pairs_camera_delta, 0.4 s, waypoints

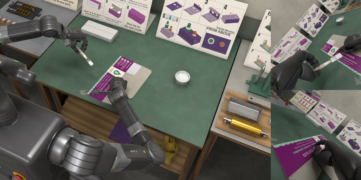R -106 0 1464, -12 36 93, 7 -93 37, 0, tips 32 78 95, 28 109 121, 5 40 64, -10 38 59, -22 37 54. L -261 -189 1376, -1 58 81, -78 50 -37, 8, tips 16 -35 124, 23 -58 125, 6 -58 125, -10 -42 56, -22 -42 51. Base. Camera 1976, 1 -59 -81

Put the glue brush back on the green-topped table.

R: position x=+1 y=-8 z=-12 rotation rx=-1.8 ry=+0.5 rz=+0.1 thumb thumb_x=+0 thumb_y=+0 thumb_z=+1 index index_x=-1 index_y=-3 index_z=+2 middle middle_x=+0 middle_y=+0 middle_z=+0 ring ring_x=+0 ring_y=+0 ring_z=+0 little little_x=+0 little_y=+0 little_z=+0 | L: position x=+36 y=+40 z=-13 rotation rx=-0.3 ry=+10.1 rz=+13.8 grip=-8 thumb thumb_x=+1 thumb_y=-11 thumb_z=-3 index index_x=+0 index_y=+4 index_z=-2 middle middle_x=+0 middle_y=+5 middle_z=-2 ring ring_x=+0 ring_y=+1 ring_z=+1 little little_x=+1 little_y=+2 little_z=+1 | base forward=+0 left=+0 turn_left=+0.0
